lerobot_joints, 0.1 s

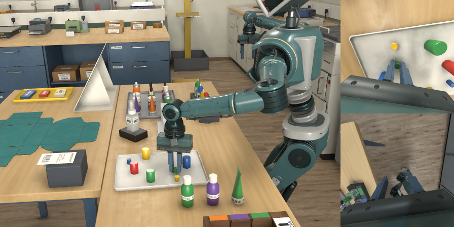R joints 131 95 -112 122 -83 107 -96, 308 -418 191, 0 0 -100, -82 -58 0, 52. L joints 99 108 -112 102 -96 77 -83, 265 574 23, 0 0 -100, 98 20 0, 15. Torso joints 393. Base. Camera -236 1572 650, 43 -83 -36, -89 -45 -2
{"right_j1.pos": 130.6, "right_j2.pos": 94.9, "right_j3.pos": -112.0, "right_j4.pos": 122.2, "right_j5.pos": -82.7, "right_j6.pos": 107.2, "right_j7.pos": -96.1, "right_grip.pos": 47, "left_j1.pos": 99.1, "left_j2.pos": 107.9, "left_j3.pos": -112.2, "left_j4.pos": 101.9, "left_j5.pos": -95.5, "left_j6.pos": 77.2, "left_j7.pos": -83.3, "left_grip.pos": 13, "t1.pos": 393.2, "forward.pos": 0.0, "left.pos": 0.0, "turn_left.pos": 0.0}

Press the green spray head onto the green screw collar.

{"right_j1.pos": 130.6, "right_j2.pos": 94.9, "right_j3.pos": -112.1, "right_j4.pos": 122.2, "right_j5.pos": -82.7, "right_j6.pos": 107.2, "right_j7.pos": -96.2, "right_grip.pos": 47, "left_j1.pos": 99.3, "left_j2.pos": 108.6, "left_j3.pos": -106.9, "left_j4.pos": 104.6, "left_j5.pos": -94.8, "left_j6.pos": 82.8, "left_j7.pos": -81.8, "left_grip.pos": 0, "t1.pos": 393.2, "forward.pos": -0.1, "left.pos": 0.2, "turn_left.pos": 0.0}
